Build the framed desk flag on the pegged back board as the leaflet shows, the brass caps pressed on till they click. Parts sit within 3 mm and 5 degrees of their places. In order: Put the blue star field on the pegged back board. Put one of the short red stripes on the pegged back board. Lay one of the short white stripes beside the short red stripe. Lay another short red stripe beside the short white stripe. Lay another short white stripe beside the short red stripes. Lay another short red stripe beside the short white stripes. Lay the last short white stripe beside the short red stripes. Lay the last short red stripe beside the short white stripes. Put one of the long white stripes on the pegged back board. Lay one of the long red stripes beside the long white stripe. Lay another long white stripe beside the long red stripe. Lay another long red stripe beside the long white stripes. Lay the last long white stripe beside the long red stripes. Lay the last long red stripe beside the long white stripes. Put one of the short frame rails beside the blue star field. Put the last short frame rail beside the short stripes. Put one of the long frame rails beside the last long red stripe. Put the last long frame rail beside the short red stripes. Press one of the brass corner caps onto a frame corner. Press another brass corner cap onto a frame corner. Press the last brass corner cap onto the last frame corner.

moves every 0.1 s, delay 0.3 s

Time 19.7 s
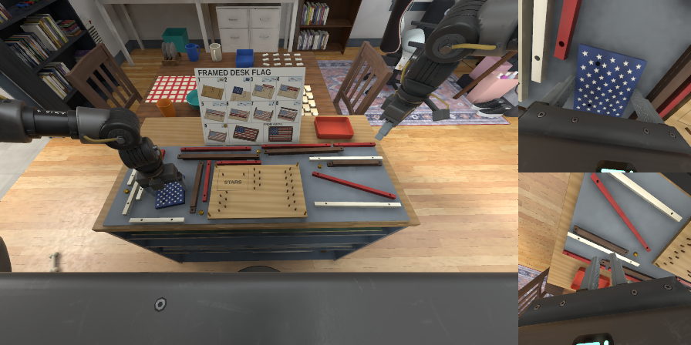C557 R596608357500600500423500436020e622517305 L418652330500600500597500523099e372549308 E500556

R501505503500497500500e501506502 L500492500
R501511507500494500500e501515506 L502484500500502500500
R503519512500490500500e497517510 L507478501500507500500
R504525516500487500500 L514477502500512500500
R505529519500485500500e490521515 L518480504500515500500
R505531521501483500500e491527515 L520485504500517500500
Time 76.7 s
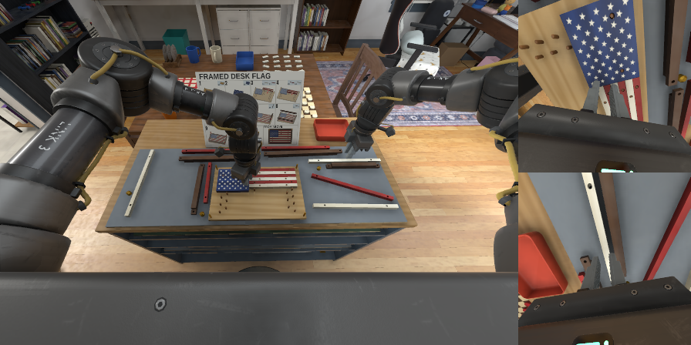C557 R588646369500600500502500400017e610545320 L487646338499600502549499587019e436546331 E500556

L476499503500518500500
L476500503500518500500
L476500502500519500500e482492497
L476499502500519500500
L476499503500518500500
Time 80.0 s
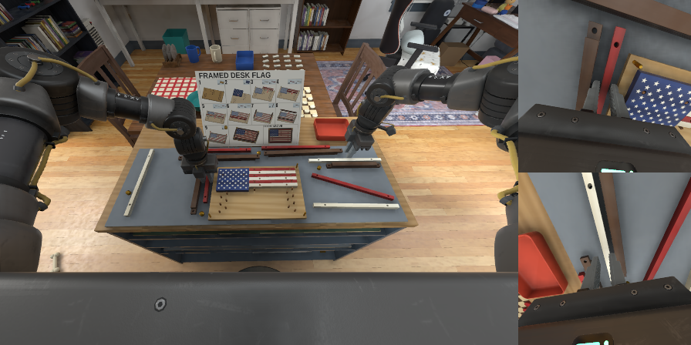C557 R588645369500600500502500400017e610545320 L449653343500600500600500505019e402548326 E500556

hold
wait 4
L500495500
L500487500
L502479499500499500500
L505472498500496500500
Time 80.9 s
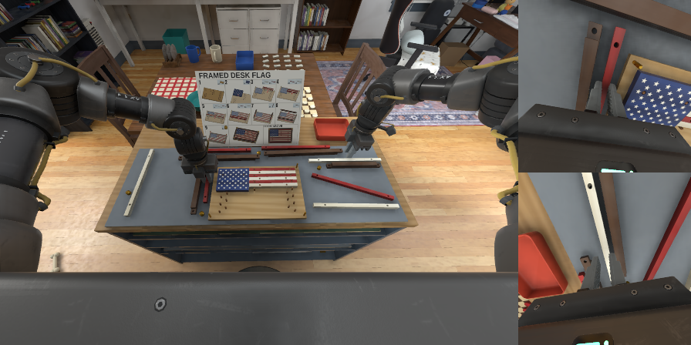C557 R588645369500600500502500400017e610545320 L449653343500600500600500505012e402548326 E500556

L511473497501492500500
L519482497501487500500
L524492496501484500500
L526496496501482500500
L525497496501482500500
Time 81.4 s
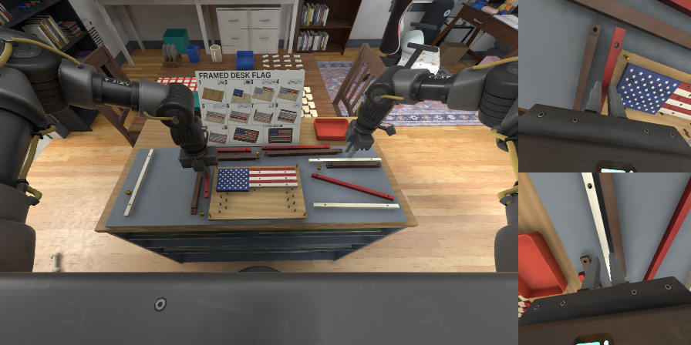C557 R588645369500600500502500400017e610545320 L452642342500600501599500514012e402541325 E500556

L525498496501483500500e522500506
L525499495501483499500e523501505
L525500495502482499500
L525500495502482499500
L525500496501483499500
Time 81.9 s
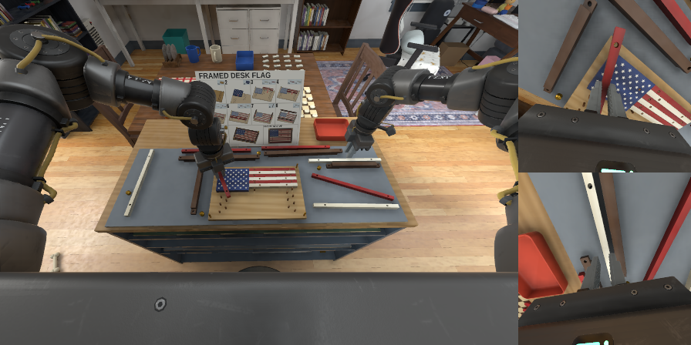C557 R588645369500600500502500400017e610545320 L466640340500600503590499544012e412541328 E500556

L525500496501483499500
L526500495501482499500
L525500495502482499500
L525499495502482499500
L525499496502482499500
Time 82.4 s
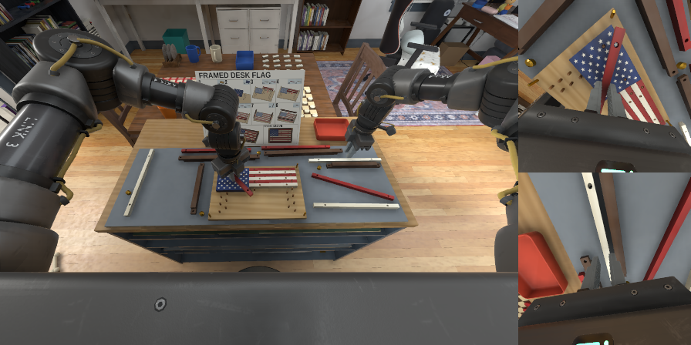C557 R588645369500600500502500400017e610545320 L479640338500600505571496570012e424543331 E500556

L526500496501483499500
L526500495501483499500e525499500
L525500495502482498500e527493498
L525500496502482498500e528493497
L525502495502483498500
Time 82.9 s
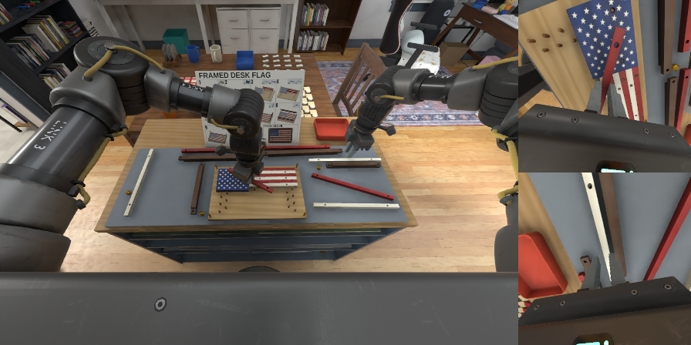C557 R588645369500600500502500400017e610545320 L492640335499600508545493589012e436546331 E500556

L524502496501484498500
L523504496501484498500
L520504497501486498500
L516505497502488499500
L512506497501492499500
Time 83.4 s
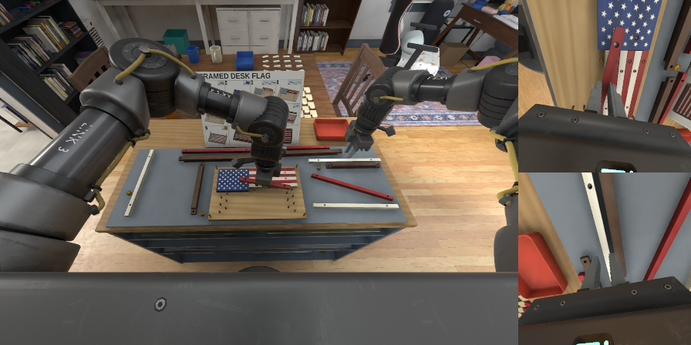C557 R588645369500600500502500400017e610545320 L505641333500599510515490598012e450546330 E500556

L507507498500495499500
L503505500
hold
L500501500
hold
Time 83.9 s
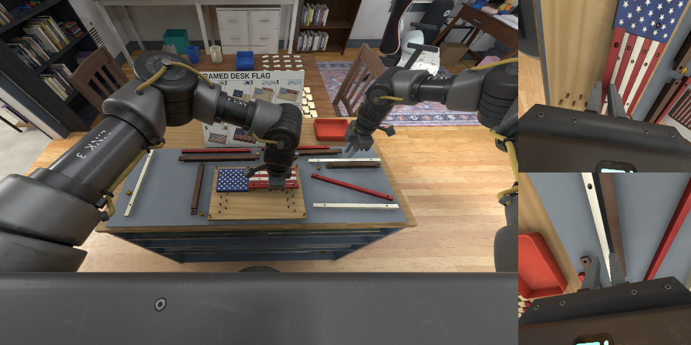C557 R588645369500600500502500400017e609545320 L512644332500599512498488599012e457550329 E500556

hold
hold
R500507500 L500502500500499500500
R500513500 L500504500
R500513500 L500506500
R500510500 L500506500499500500500
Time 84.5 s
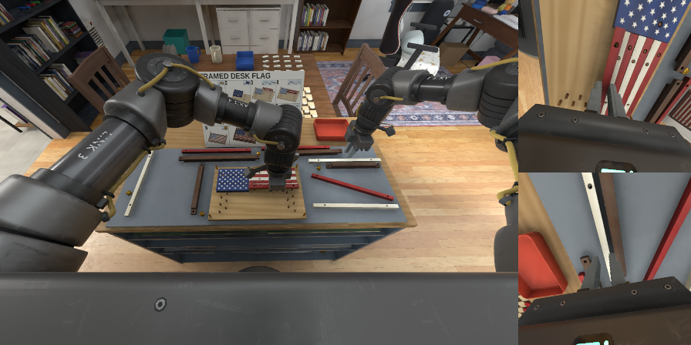C557 R588645369500600500502500400017e610545320 L512645332500599512498488599012e457551328 E500556

R499508500 L499505500494500500500
R499508499 L499505501490500499500
L500506501492500499500
R500502499 L500505501
R500500497 L500503500
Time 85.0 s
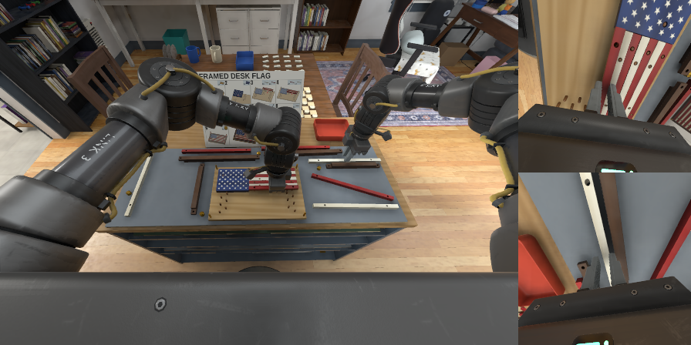C557 R588651369500600500502500400017e609549321 L512647332500600508498492600012e457553328 E500556

R500499494
hold
hold
R500500501
R500500502
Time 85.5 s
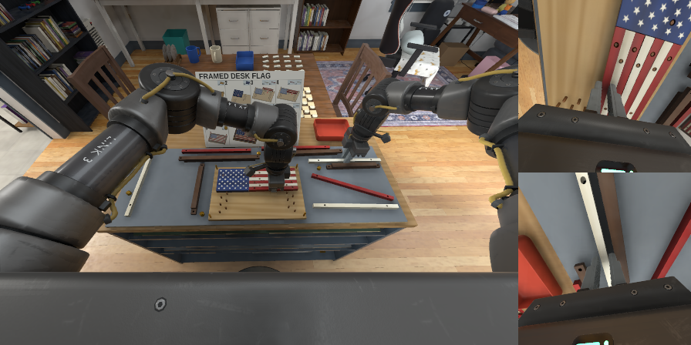C557 R588653368500600500502500400017e609550320 L512649333501600501498499600012e456555329 E500556

R500502502
R500504501
hold
R500502500
hold
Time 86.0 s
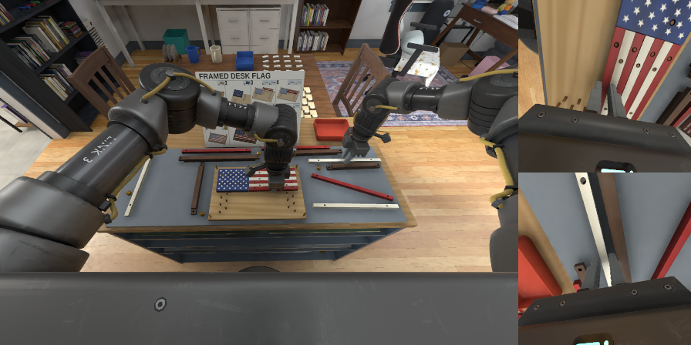C557 R588653368500600500502500400017e609550320 L512649332501600501498499600012e456555329 E500556

hold
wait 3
R500500500500500500483 L500500500500500500510
L500500500500500500507
hold
hold
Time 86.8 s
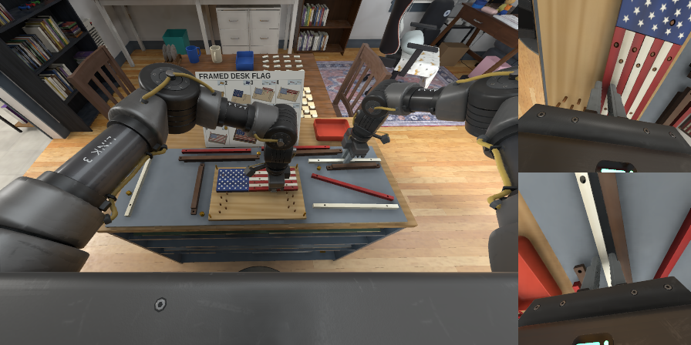C557 R588654368500600500502500400017e609551320 L512649332501600501498499600012e456555329 E500556

R500496500 L498497501
R500488500 L495492503
R495479498 L486490509
R487471494 L473493517e477489506
R475472489 L462496525
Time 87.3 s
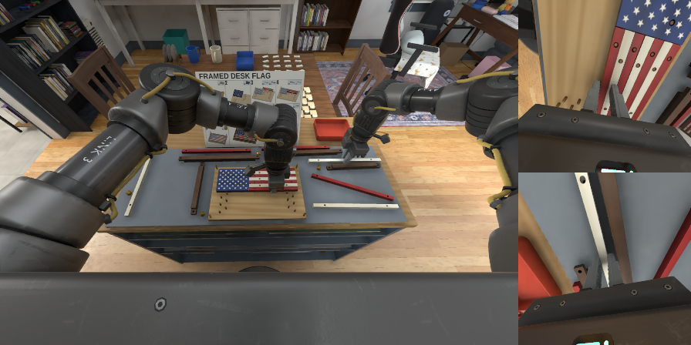C557 R588653368500600500502500400012e609551320 L512649333501600501498499600019e456555329 E500556

R462479484500500500500 L456497530
R453488479501500500500e491491504 L453498532
R450494478e485493507 L452497533499500500500
R451498478501500500500 L453497532
R451499478502500500500 L453497532
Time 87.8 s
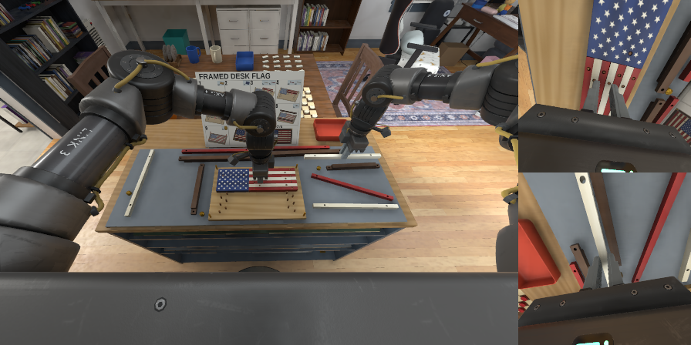C557 R578642364500600501502501400012e610543320 L497646342501600501498499600019e443551331 E500556

R450500478502500501500 L453498531500500501500
R450500478502499501500 L454497531
R450500478502499500500 L455496532e480492498
R450500478503500500500 L457497530500500500500
R450500478503500500500e460500511 L462497525
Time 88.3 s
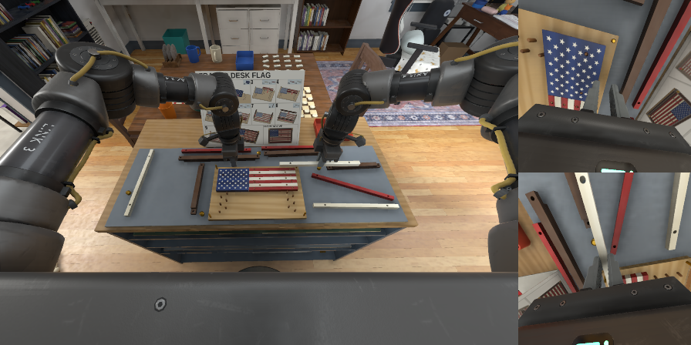C557 R555640354500600504501504400012e600542324 L475644358501600500498500600019e425548331 E500556

R450500478e456501510 L469498520
R450500478502500500500e454501508 L477498515
R451500478502500501500e453502505 L486499510
R453501479502500501500 L492499506
R456501481
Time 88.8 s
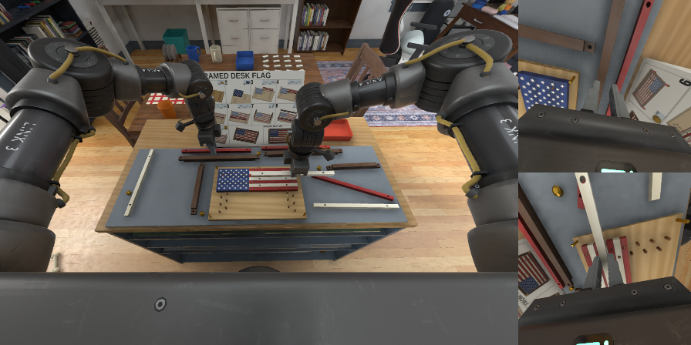C557 R529640342500600509502509400012e580543330 L453643372500600500498500600019e418546330 E500556

R462505482501500500500
R470507486
R479508490
R488508495
R495506498
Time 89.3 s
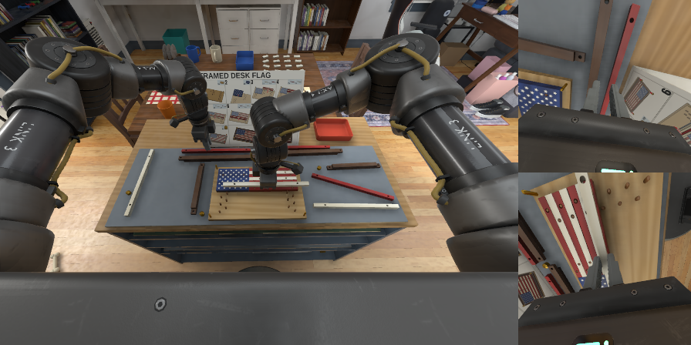C557 R503641331500599511502511401012e557545331 L447642376500600500498500600019e417546330 E500556

hold
hold
hold
hold
hold
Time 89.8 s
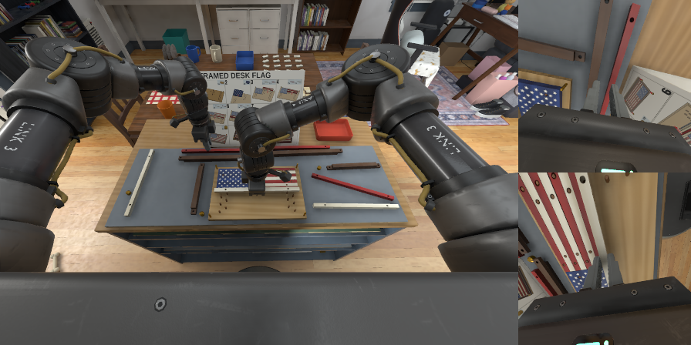C557 R497644328499599512502512401012e550548331 L447642376500600500498500600019e417546330 E500556

R501503500
R501505499
R500506499
R500506500499500500500
R500506501495500500500
R500505501490500500500
R500505501 L500500500
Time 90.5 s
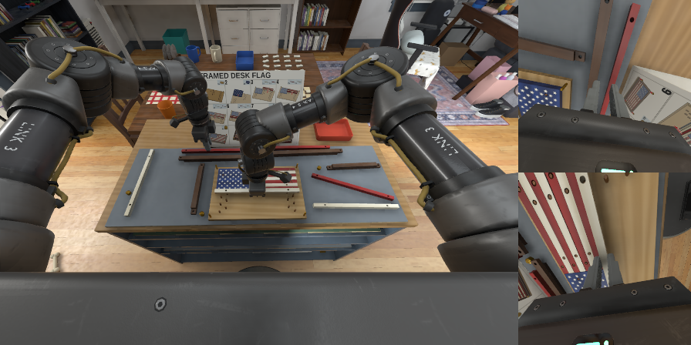C557 R497646328499599512502512401012e550550331 L448642376500600500498500600019e417546330 E500556

R501505500497500500500
R501503500
hold
R500500500
hold
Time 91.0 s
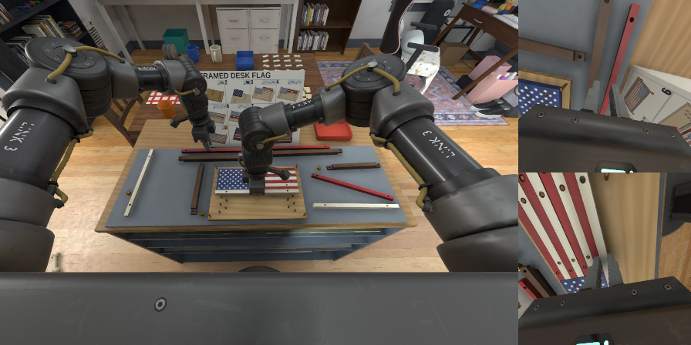C557 R497649328500600502502502400012e551553331 L447642376500600500498500600019e417546330 E500556

hold
R500500500500500500510
R500500500500500500507
hold
hold
R502497499 L502502501
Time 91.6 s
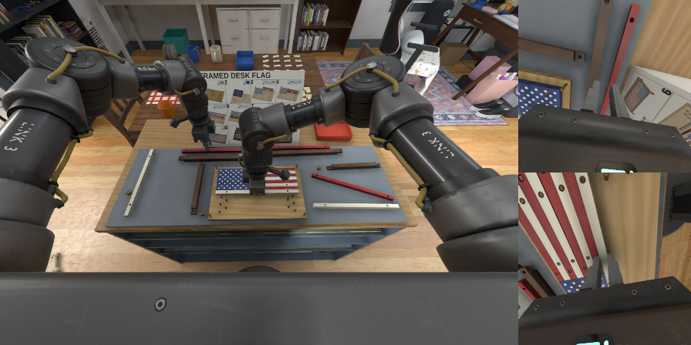C557 R497649328500600502502502400013e551553331 L447642376500600500498500600019e417546330 E500556

R505492499 L505506504
R516490498 L508508508
R531494496e529491502 L511507510
R545497494e542492503 L511504510
R552498493e549495500 L508500507
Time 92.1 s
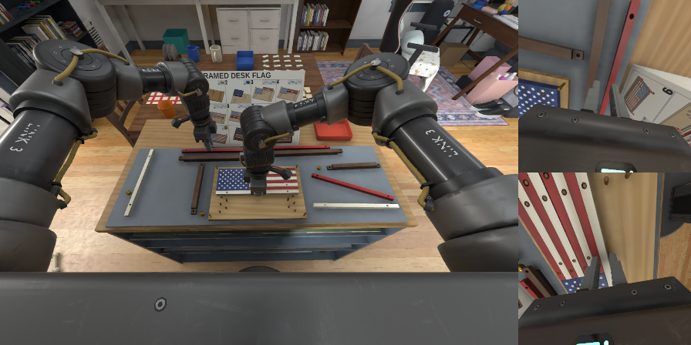C557 R499647328500600502502502400019e553552331 L449644377500600500498500600019e419547330 E500556

R555499492499501500500e553496497 L504498504
R555500492
R555499493
R556499493
R555500492499501499500
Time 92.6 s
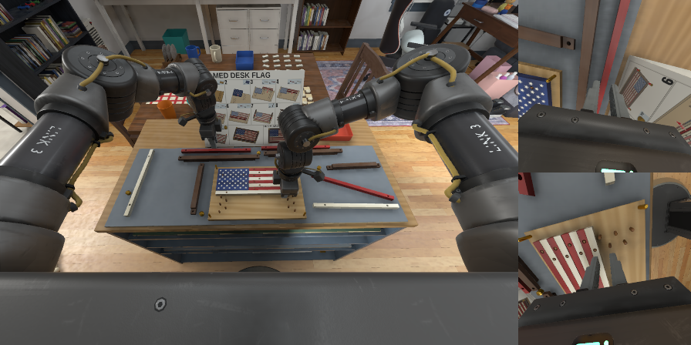C557 R520645325499600502501502400019e574548331 L452645381500600500498500600019e426549331 E500556

R557500492
R555499493e554496475
R555499493e553493471
R553500492499501500500
R550500493
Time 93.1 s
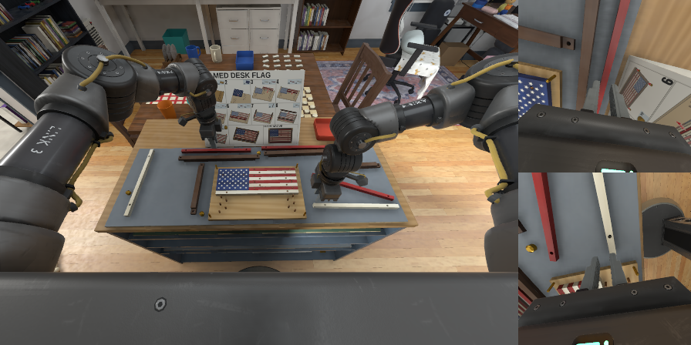C557 R552645321500600501500501400019e603548323 L452645381500600500498500600019e426549331 E500556

R543500494
R536499495
R527499496
R518500498
R510500499
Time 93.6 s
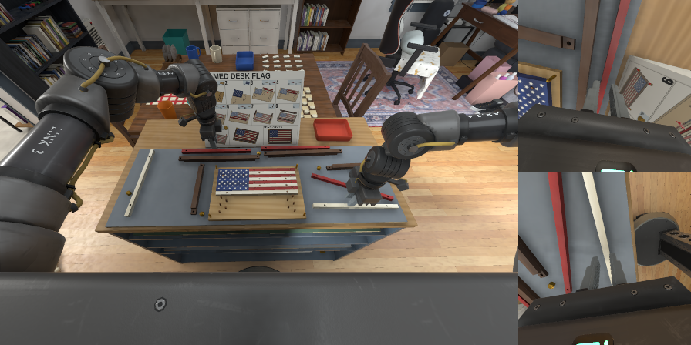C557 R578646318499600500499500400019e628547307 L452645381500600500498500600019e426550331 E500556

hold
hold
hold
hold
hold
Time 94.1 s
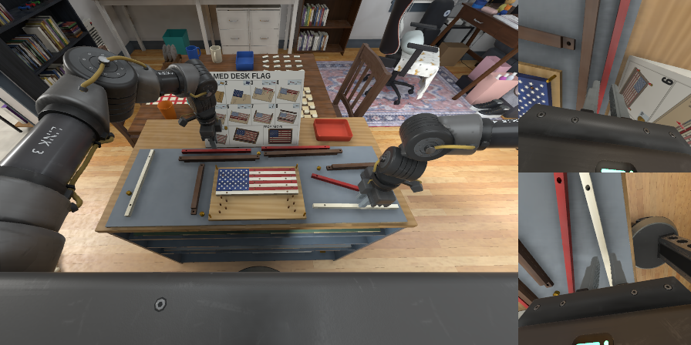C557 R585646317500600500499500400019e635547300 L452645381500600500498500600019e426550331 E500556

L500506500
L500511500
L500514500
L499514500
L500513500
L500510500
L500506500
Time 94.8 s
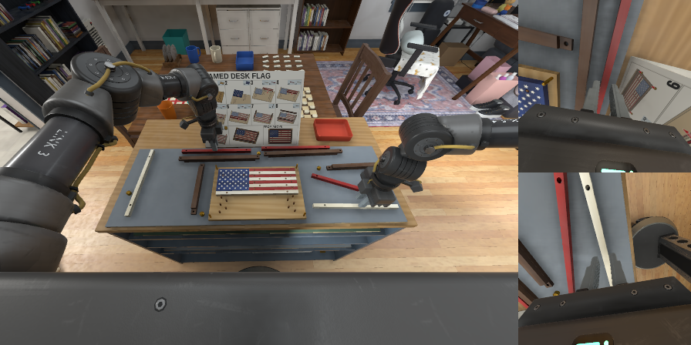C557 R585646317500600500499500400019e635547300 L452649381500600500498500600019e427553331 E500556

hold
L500501500
hold
hold
hold
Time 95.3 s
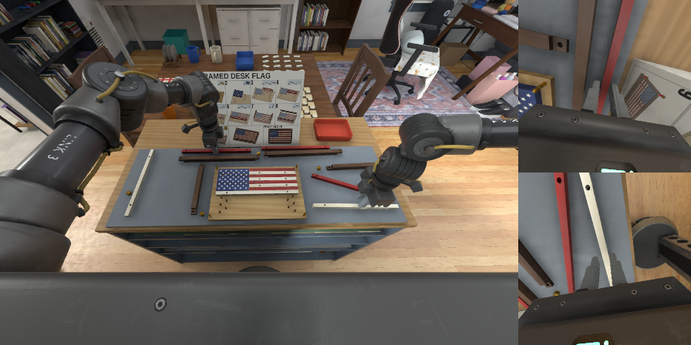C557 R585646317500600500499500400019e635547300 L452654381500600500498500600019e428556331 E500556

L500500500500500500481
hold
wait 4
L500496499
L500489499
L503480495
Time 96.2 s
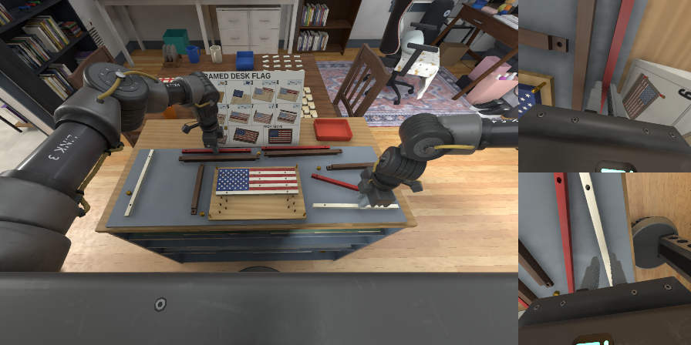C557 R585646317500600500499500400019e635547300 L452654381500600500498500600012e428556331 E500556

L509474489
L516473479
L523478469500500500500
L528485462501500500500
L531493460502500500500e496491499
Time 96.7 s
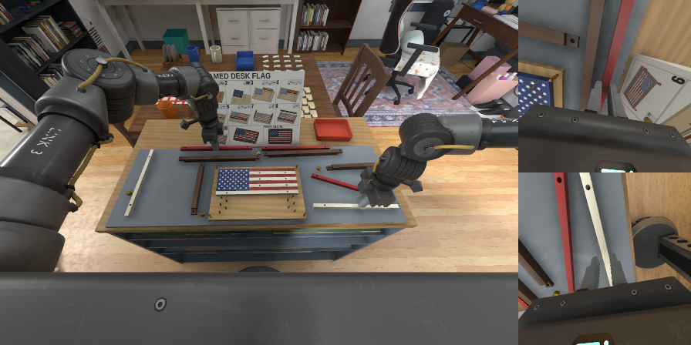C557 R585646317500600500499500400019e635547300 L455645378500600501498499600012e425551331 E500556

L532498460503500500500e503495500
L532500459503500500500e506499501
L532500459503500500500e512501501
Re500498500 L531500460503500500500e516502502
L532500460503500500500e522502502
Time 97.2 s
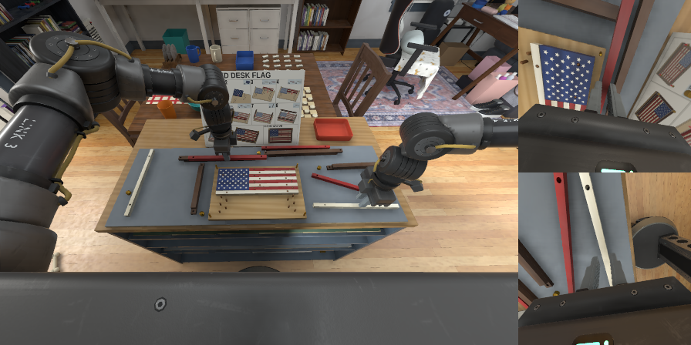C557 R585645317500600500499500400019e635547300 L470640359500600505498495600012e421544330 E500556

L533499459502500500500e527501502
L529503461502501500500e529504501
L527502465e529500500
L523505471501500500500e532495498
L518507476e527496498
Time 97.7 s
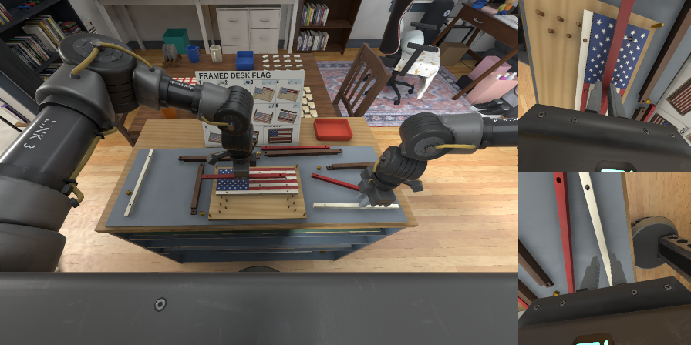C557 R585645317500600500499500400019e635546300 L487640338500599510497490599012e431545331 E500556

L512508483e519502498
L507507491
L502507496
hold
hold
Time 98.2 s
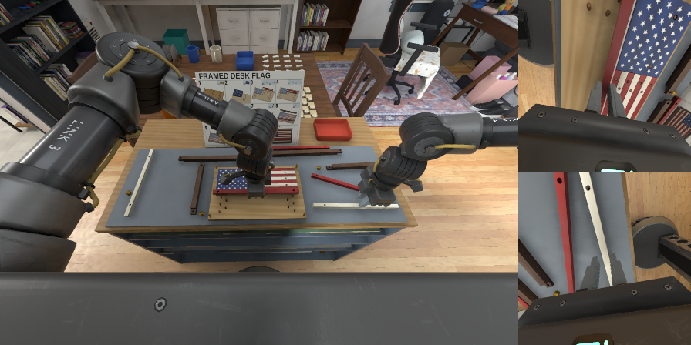C557 R585645317500600500499500400019e635546300 L496643325500599512498488599012e445544331 E500556

hold
hold
hold
R500506500 L500503500
R500511500 L500505500
R500514500 L500506500
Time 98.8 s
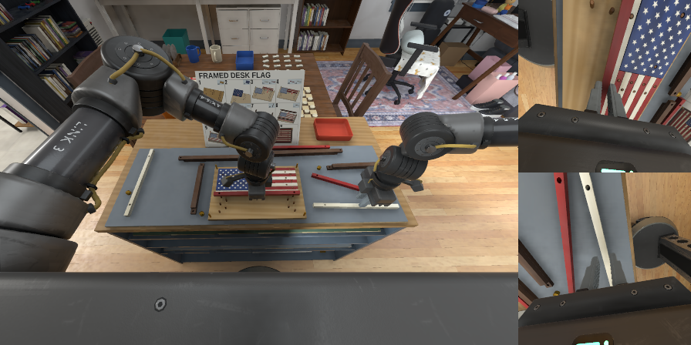C557 R585645317500600500499500400019e635546300 L497644325500599512498488599012e446546331 E500556

R499514500 L500505500499500500500
R499512500 L500505501494500500500
R500510500 L500505502490500500500
R500506500 L500505501
R500503500 L499505500497500499500
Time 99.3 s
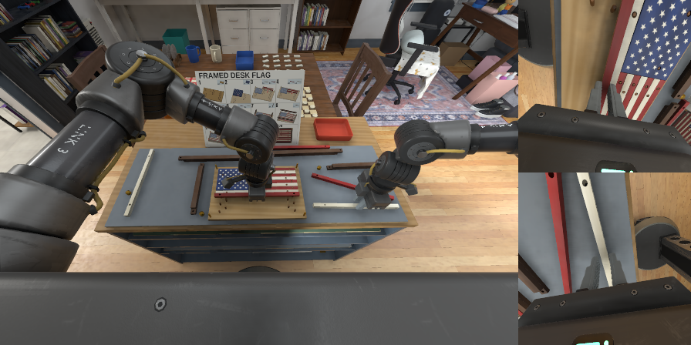C557 R585651317500600500499500400019e634550301 L497646325500599510498490599012e446548331 E500556

L499503500
R500500499 L500501500500500500500
hold
hold
hold
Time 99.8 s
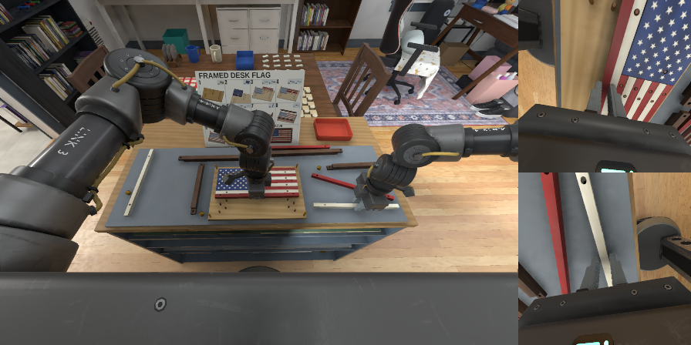C557 R585653317500600500499500400019e634552301 L497649325500600501498499600012e444550331 E500556

R500500500500500500481 L500500500500500500510
L500500500500500500507
hold
hold
hold
hold
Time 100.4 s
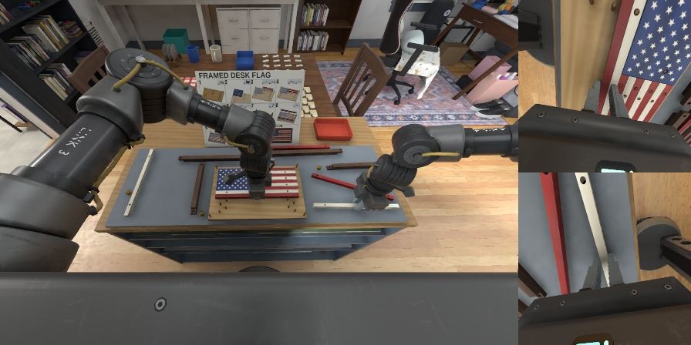C557 R585653317500600500499500400013e634552301 L497649325500600502498498600018e444550331 E500556

R499496500 L498497500
R499489500 L495492501500502500500
R492482500 L486490503500505500500
R480478500 L474494504500510500500
R467479502e474484525 L462497506500515500500
R456484503501500499500e464486533 L455499508500518500500
R449491503501499500500e455492536 L452499509500518500500
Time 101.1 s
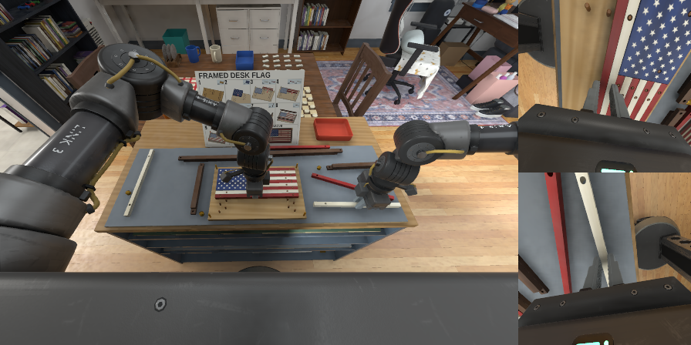C557 R583649317500600500499500400012e633549301 L494646326500600502501498600019e441548331 E500556

R447497502502499500500e453501534 L453500507499518500500
R447499502502499501500e449502532 L453499507499519501500e457491493
R448500501503499501500 L454499508500519501500e457492491
R447499502503499501500 L453499508500519500500e458491489
R447500502503500500500 L453500508500518500500
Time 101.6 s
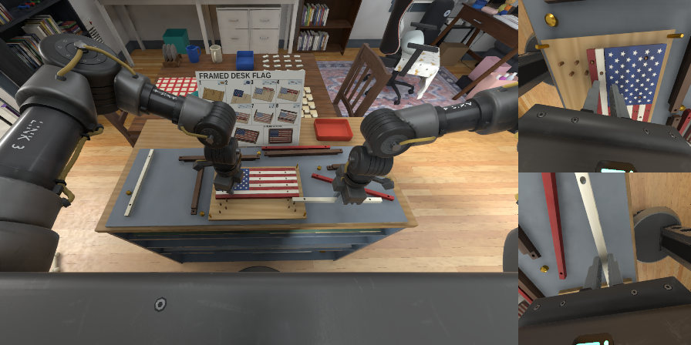C557 R562643318500600502500502400012e615545317 L473645329500600502531498595019e421544330 E500556

R447499503503500500500 L452500508500518500500
R448500503503499500500 L453501507500519500500
R448499503503499500500 L454499508500519500500e458503480
R448500502503499500500 L453499509500519501500e460505479
R451500502 L453500508500519501500e462505478
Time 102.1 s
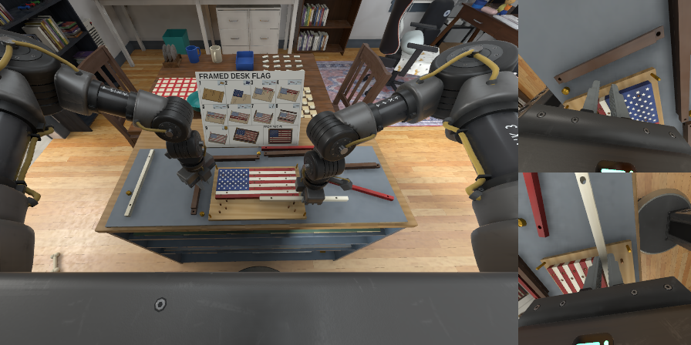C557 R534643319500600507501507400012e586546329 L448646333501600501561499579019e399541324 E500556

R455500502502499501500 L453499508500519500500e465505477
R462501501 L454499508500518500500e470502478
R469501501 L455499508500518501500e474502479
R478502501 L455499508500519501500e474505478
R486503501 L453499508500519500500e476504478
